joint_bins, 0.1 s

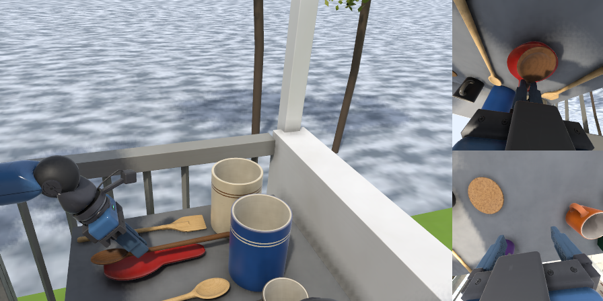R joints 8 23 88 0 -111 -8, 561 -286 141, 0 0 -100, 0 -100 0, 94. L joints -6 -18 113 0 -61 -167, 447 177 56, 56 -6 -83, -8 99 -12, 9. Torso joints 782. Base. Camera 457 -391 585, 25 84 -48, 96 -27 3

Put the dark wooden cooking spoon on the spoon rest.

128 128 128 128 128 128 255 128 130 123 128 131 128 0 128 128 128 128
